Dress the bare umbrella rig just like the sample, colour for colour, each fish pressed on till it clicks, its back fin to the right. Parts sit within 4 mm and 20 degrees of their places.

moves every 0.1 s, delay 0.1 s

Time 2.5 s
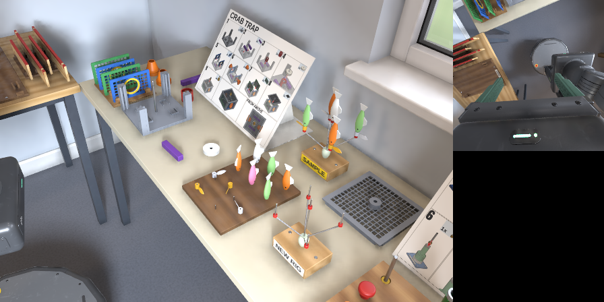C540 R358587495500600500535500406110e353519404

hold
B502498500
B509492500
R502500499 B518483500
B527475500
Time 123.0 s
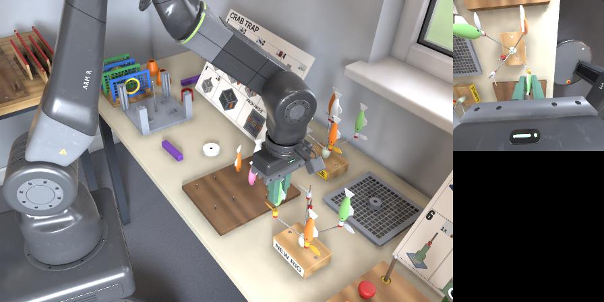C540 R527655398500600500418500442012e463529398

R499503500
R499503500
R499504500
R500504500
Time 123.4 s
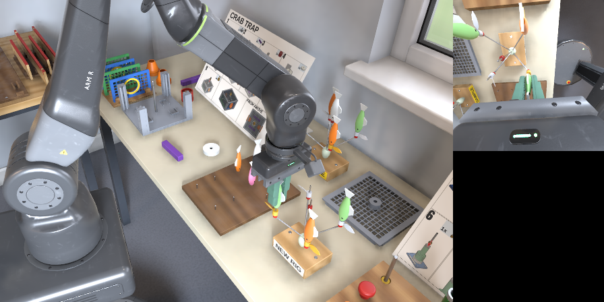C540 R527657398500600500419500442012e464530398

R500504500
R500503500
R499503500
R499503500
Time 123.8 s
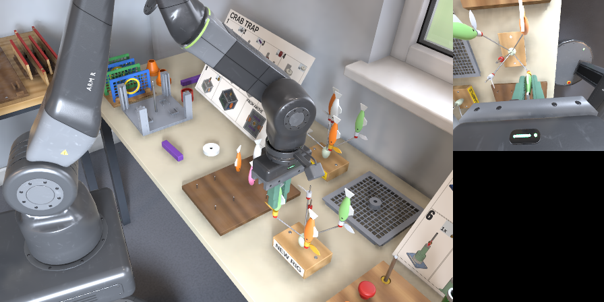C540 R527659397500600500418500442012e466530399

R499502501
R499501501
R499501501
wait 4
R499500501
hold
R499499501
hold
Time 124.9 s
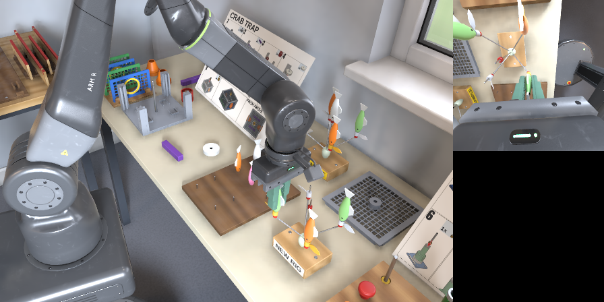C540 R527659397500600500419500442012e466531399

R499498501
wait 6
R499499501
R499499501500500500519
hold
hold
hold
R499500500
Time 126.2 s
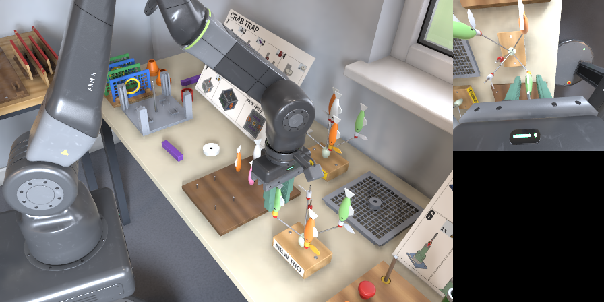C540 R527659398500600500419500442031e466531399

hold
hold
hold
R499495500
R499491500
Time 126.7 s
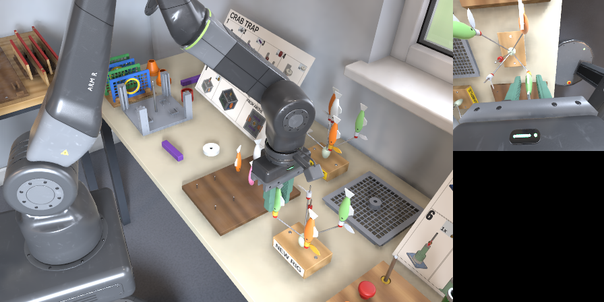C540 R527659398500600500419500442031e466531399

R499485500
R499480500
R499473500
R500468500
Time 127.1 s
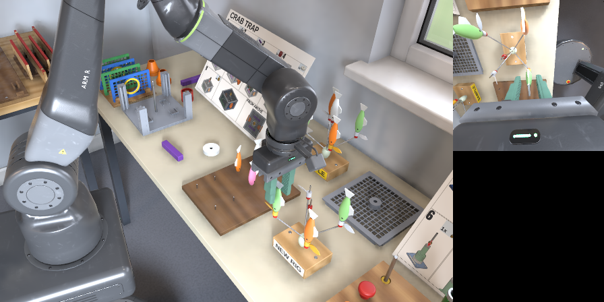C540 R527652398500600500419500442031e462529398

R499465503
R497468507500501500500
R493480517500506500500
R489493527500512500500
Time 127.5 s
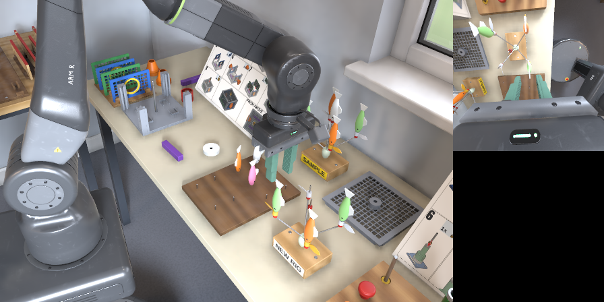C540 R526639400500600500418500443031e453525396

R487502533500516500500
R487506534501518500500
R486509534501519500500
R485511533500519500500
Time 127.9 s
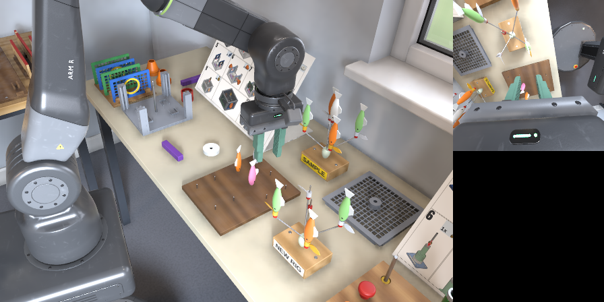C540 R521640414500600500406500465031e450524399

R487512533500519500500
R490513533501519500500
R492514533501519500500
R493514534501519500500
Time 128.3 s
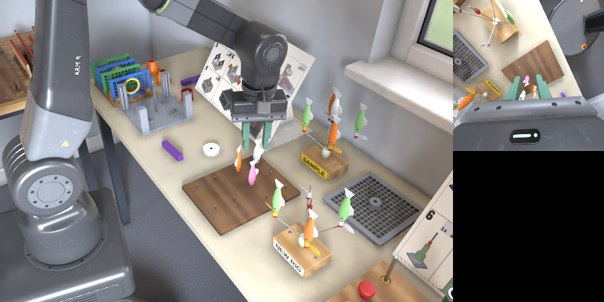C540 R516645428500600500400500493031e450525405

R493514533500519500500
R492514533500519500500
R493514533501519500500
R493514533501518500500
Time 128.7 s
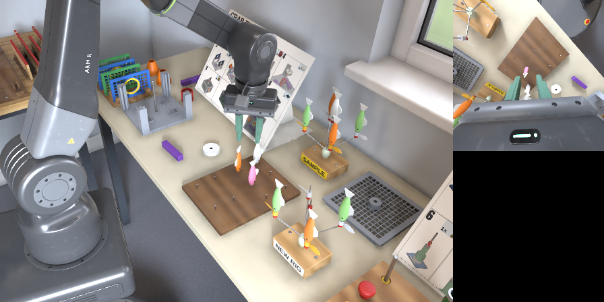C540 R513652443500600499402500521031e453528414

R492515532501518500500
R491515530500518500500
R492520526500512500500
R494525522501505500500
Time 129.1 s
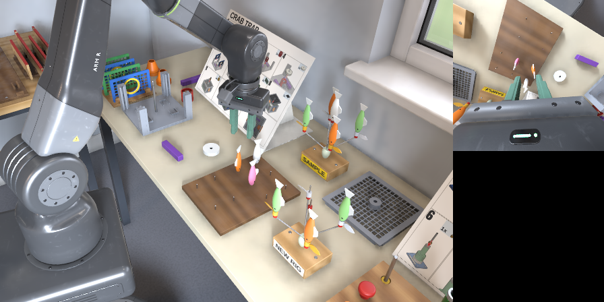C540 R511658455500600499410500544031e455532423

R497531514
R498534506
R499534500
R499531498
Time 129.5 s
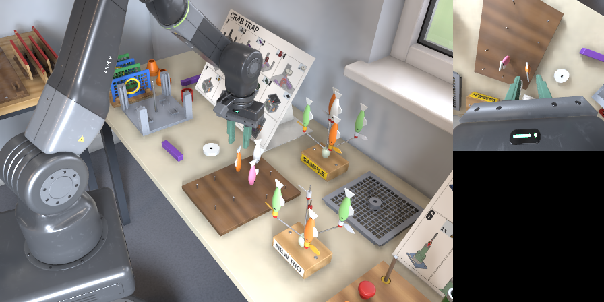C540 R509673462499600500412500548031e461539433

R499526498
R499520499
R499514499
R499509499
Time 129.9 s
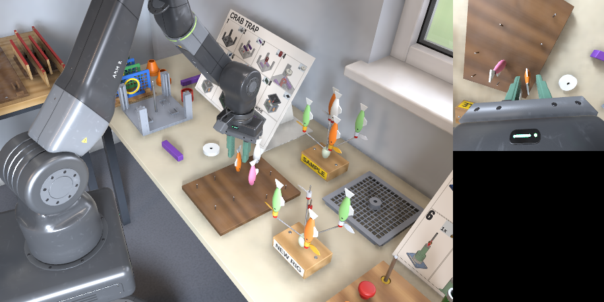C540 R509683462500600500412500548031e466545439

R499504499
hold
R500499499
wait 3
R500500499
R500502499
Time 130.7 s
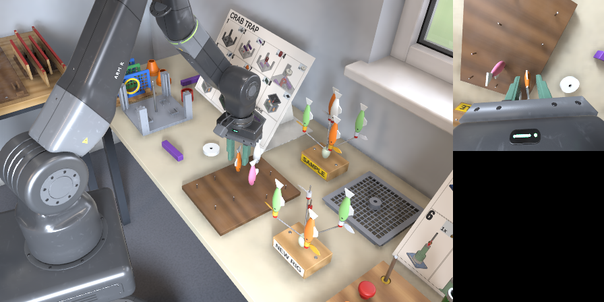C540 R509685462500600500412500548031e467547440

R500505499500499500500
R500507499
R500507499500499499500
R500507499500499499500
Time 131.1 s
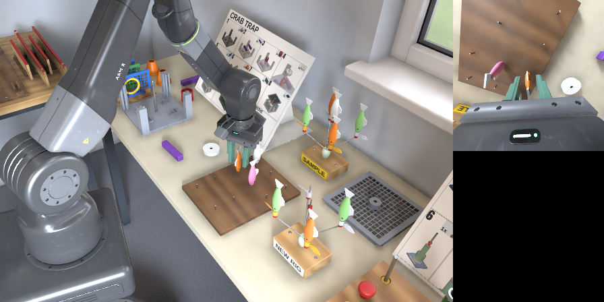C540 R509687462500600500412500547031e469548441

R499505499500499500500
R500503499
hold
hold
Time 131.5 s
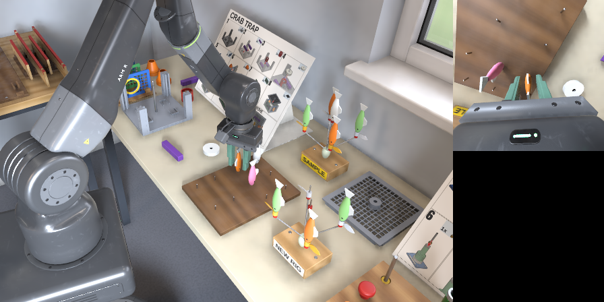C540 R510690462500600500411500546031e470550442

hold
hold
R499499499500500500468
hold
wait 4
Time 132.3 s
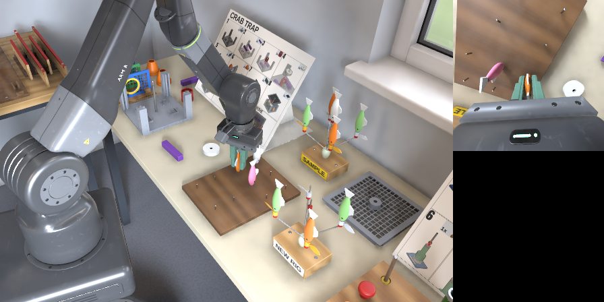C540 R509690462500600500411500546013e470550442

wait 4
R500499499
hold
hold
R500498499
R500496499
R500493499
R499491499
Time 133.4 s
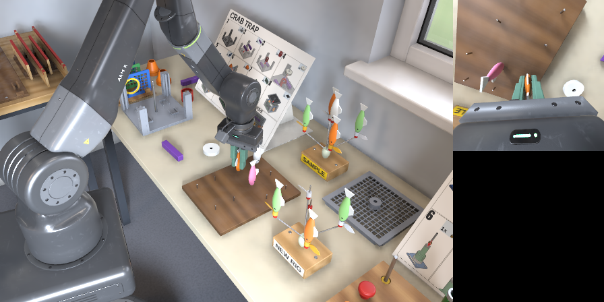C540 R510689462500600500411500546012e470550442

R499489499
R499488499
R500487499
R500486498
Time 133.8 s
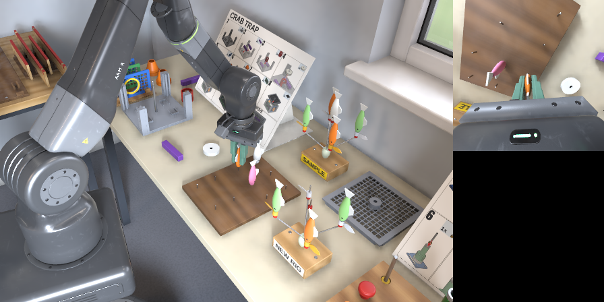C540 R510685462500600500411500546012e468547440

R499487498
R499488499
R500484500
R500479499
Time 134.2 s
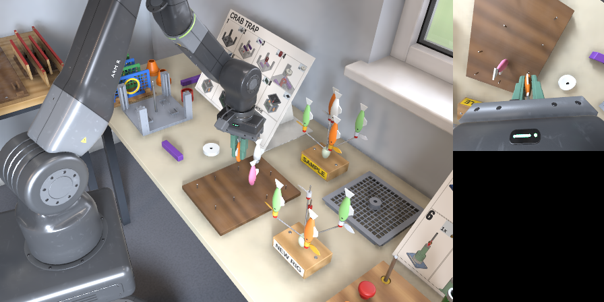C540 R509681461500600500411500546012e465544437

R499473498
R499467498500499500500
R500464499500496500500
R501464498500493500500
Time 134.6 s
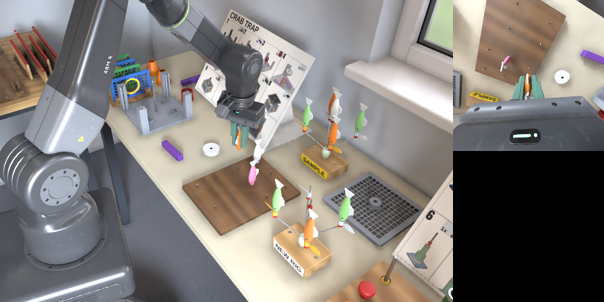C540 R510669461500600500411500545012e460538431

R506466492500488500500
R511470485500484500500
R517480477500482500500
R520488473500482500500
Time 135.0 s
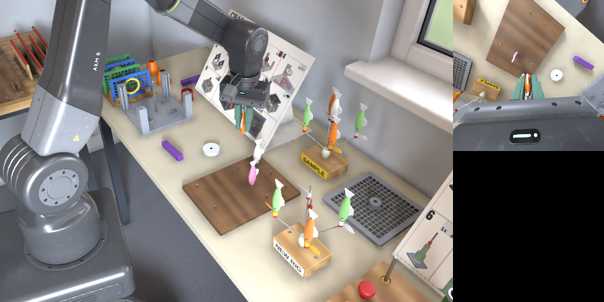C540 R512655458500600500405500530012e455532423

R521491471500482500500
R521490471499482500500
R521491470499482500500
R522493470500482500500
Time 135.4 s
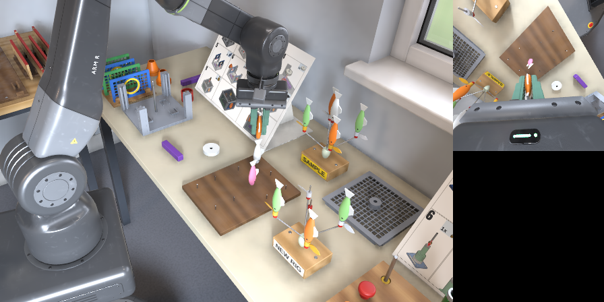C540 R521650446500600500400500503012e458531417

R522493469500482500500
R522492468500482500500
R522492468500482499500
R522494468500481499500
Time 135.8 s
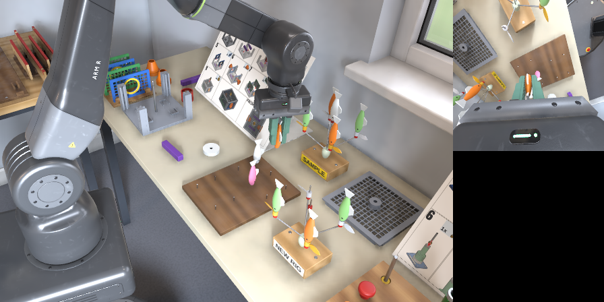C540 R531647433499600500403500476012e462531411

R521497468499481500500
R520499469499483500500
R520501471500486500500
R518503473500489500500
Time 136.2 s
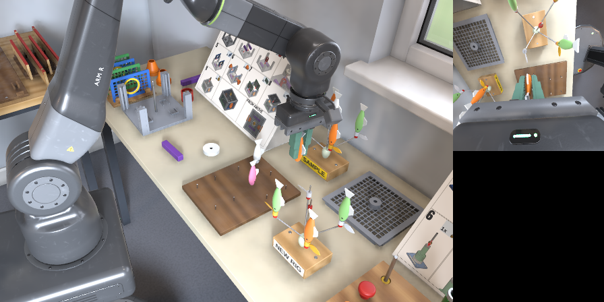C540 R541646420500600500413500451012e467532406

R513508480500493499500
R506513489
R502512496
R499509499
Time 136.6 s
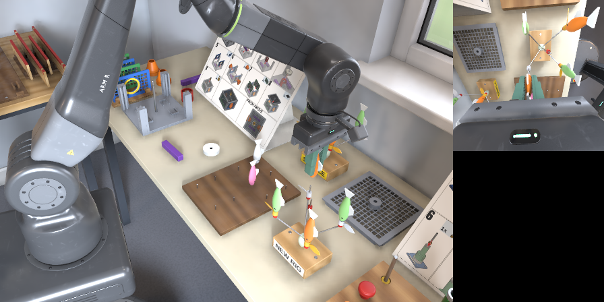C540 R547649411500600500419500441012e473535404

hold
hold
R499499500
hold
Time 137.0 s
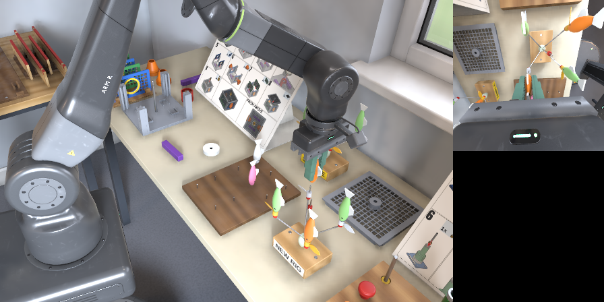C540 R547652411500600500419500441012e474536404

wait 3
R499500501
hold
R499499500
hold
hold
R499500500
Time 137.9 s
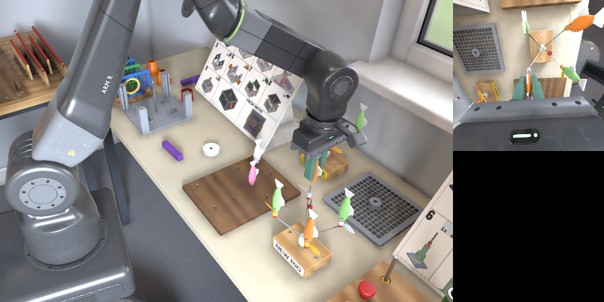C540 R547652411500600500419500441012e474536404

R498502500
R498503499
R498504499
R499504499
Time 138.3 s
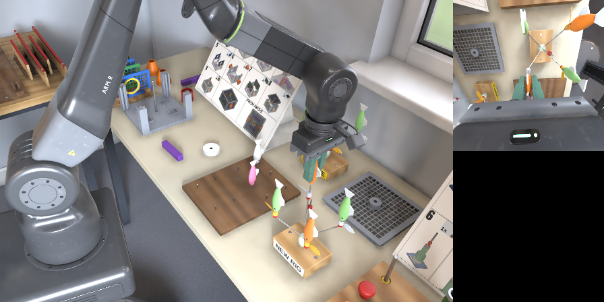C540 R547653411500600500419500441012e474536404

R499504500
R499504500
R499503500
R499502500
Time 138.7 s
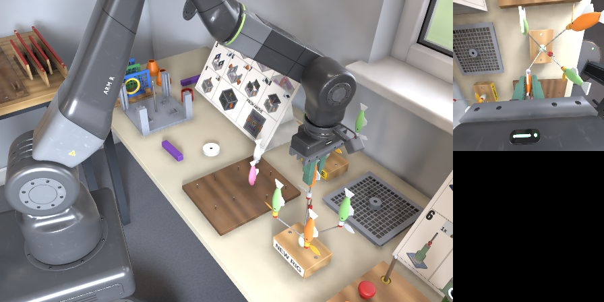C540 R546655411500600500419500441012e475537405

R499502500
R499502500
R500503500
R499503500
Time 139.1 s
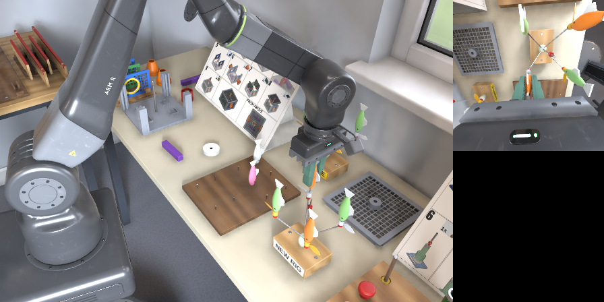C540 R547656411500600500419500441012e476537405

R499503500
R499503500
R499504500
R499503500
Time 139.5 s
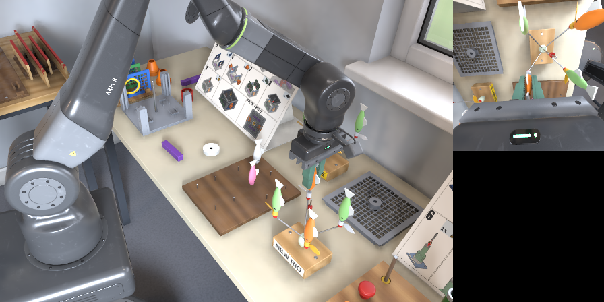C540 R547658411500600500419500441012e477538405

R499503499
R499504499
R499504499
R499503500
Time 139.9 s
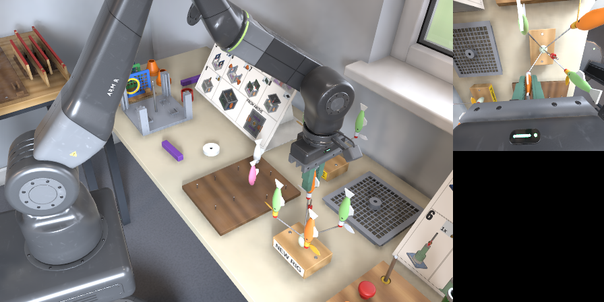C540 R547659411500600500419500441012e478539406

R499503500
hold
hold
hold
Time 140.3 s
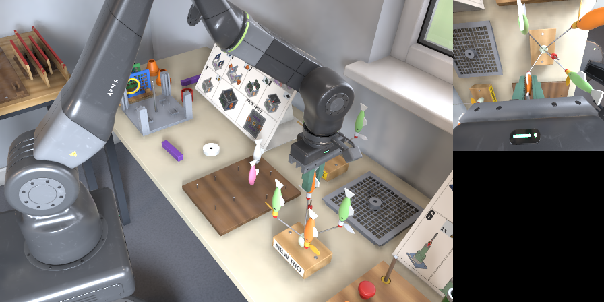C540 R547660411500600500419500441012e478539406

hold
hold
hold
hold
R499501500
R499500500
R499499500
hold
hold
R499498499
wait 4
R499499500
R499499500500500500519
hold
hold
hold
